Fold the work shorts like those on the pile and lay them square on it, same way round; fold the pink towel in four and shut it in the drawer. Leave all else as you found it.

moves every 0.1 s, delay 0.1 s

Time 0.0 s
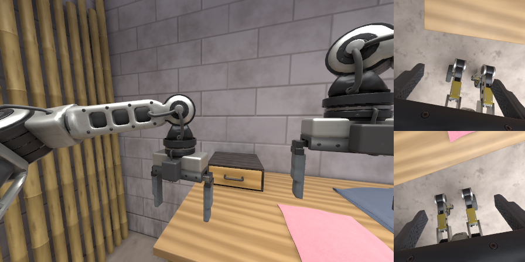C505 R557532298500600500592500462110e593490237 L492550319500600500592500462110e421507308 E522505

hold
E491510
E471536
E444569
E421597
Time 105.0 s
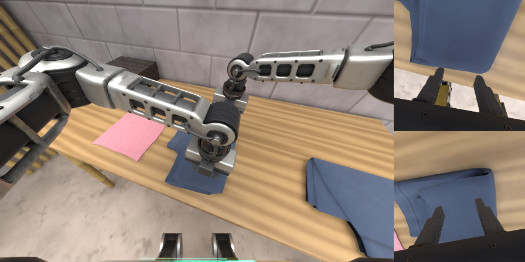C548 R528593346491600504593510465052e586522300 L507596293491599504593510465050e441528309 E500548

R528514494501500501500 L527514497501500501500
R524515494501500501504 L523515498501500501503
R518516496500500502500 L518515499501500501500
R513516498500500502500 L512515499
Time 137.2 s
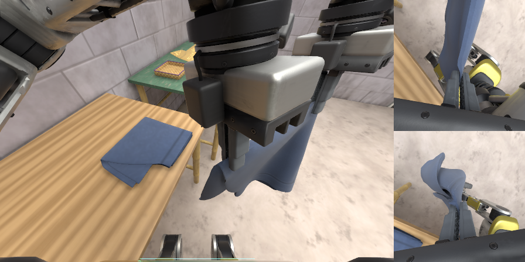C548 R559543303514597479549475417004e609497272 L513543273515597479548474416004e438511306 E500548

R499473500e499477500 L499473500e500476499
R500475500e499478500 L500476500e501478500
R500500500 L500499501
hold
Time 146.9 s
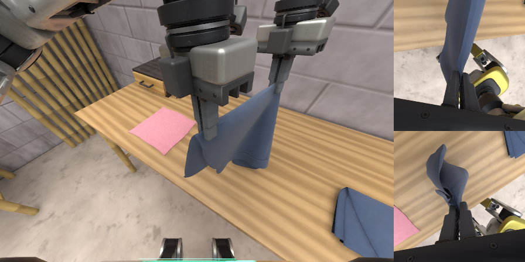C548 R546543323511598485561481423004e597495284 L504543288512598486561482423004e430510305 E500548

R480501530503493502500 L486502522502494503500
R480501530503494502500 L486502522502494503500
R478500531503494503500 L486501524502494503500e488497496
R476500533503493503500 L485501525503493503500e486490493
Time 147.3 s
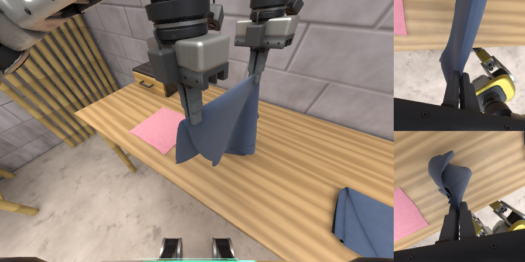C548 R538544336509599489568486428004e587496292 L498543297509599490568487428004e425511304 E500548

R474500536504493503500 L484501527503493503500e486488492
R473501537504494503500 L483501528503494503500e489494494
R473501538503494503500 L483500528502494503500e491498496
R474501536503494502500 L483501528502494503500
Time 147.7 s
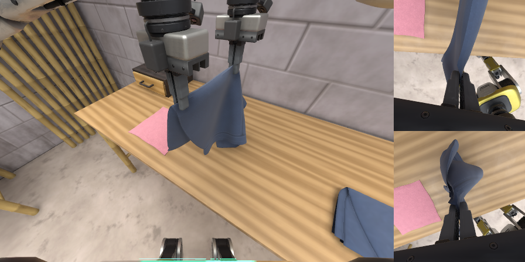C548 R527544351505600494575492434004e572498299 L491544309505600494575492434004e420507301 E500548

R476500532503493502500 L485501525503494503500
R479500528504493503500 L488502521503493503500
R485500521504494503500 L491501515503493503500
R491502514503494502500 L494502510502494502500e500504501
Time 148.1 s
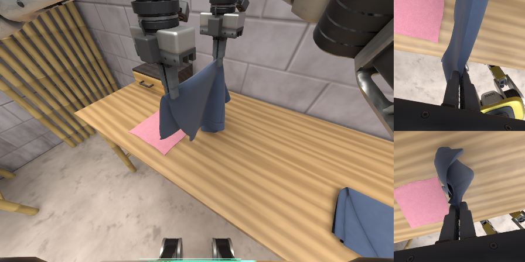C548 R517545364501600498581498442004e551504303 L486544319502600498581498442004e418508301 E500548

R496508507502496501500 L498508505e499508502
R499516502 L500517501501499501500
R502524500 L501526499
R502531499 L502531498
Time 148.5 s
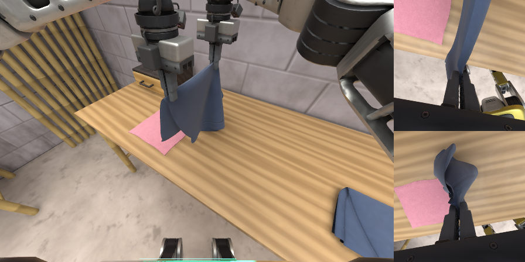C548 R515549367500600500584500446004e547507304 L485549321500600500584500445004e417510301 E500548

R502532499 L502532499
R503528498 L503528498
R507521495 L507522495
R512515492 L511515492
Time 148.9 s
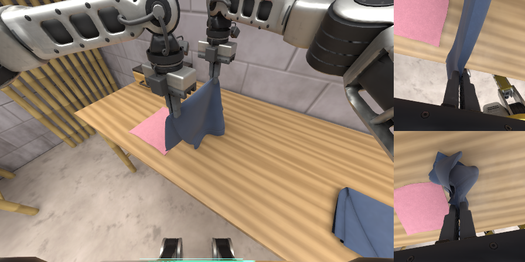C548 R517562366500600500584500445004e554511305 L486562320500600500584500445004e417517302 E500548

R518512489 L517512489
R522510487e533495495 L522511486
R523510485 L524511485
R523510485 L523511485
